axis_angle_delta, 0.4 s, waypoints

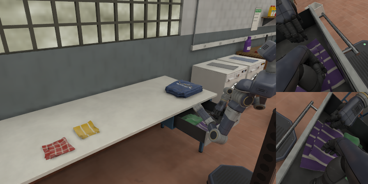R 338 -100 740, -2 -21 -98, 8 97 -21, 83, tips 15 -3 125, 21 95 126, 4 95 125, -12 96 122, -27 97 106. L 319 83 700, -26 0 -97, 0 100 0, 0, tips 21 -44 80, 17 -47 124, 6 -43 75, -10 -40 66, -22 -39 59. Base. Camera -355 1397 1611, 72 -57 -40, -62 -79 0

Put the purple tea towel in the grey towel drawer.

right position: -0.1 2.5 -3.8; rotation: 0.61 -0.79 0.06 0.2; thumb: 0.0 0.0 0.0; index: 0.0 0.0 0.0; middle: 0.0 0.0 0.0; ring: 0.0 0.0 0.0; little: 0.0 0.0 0.0
left position: -0.5 0.3 -2.3; rotation: 0.57 -0.55 -0.61 0.1; thumb: 0.0 0.0 0.0; index: -0.1 -0.1 0.1; middle: 0.0 0.1 0.0; ring: 0.0 0.0 0.0; little: 0.0 0.0 0.0
base: 0.0 0.0 0.0
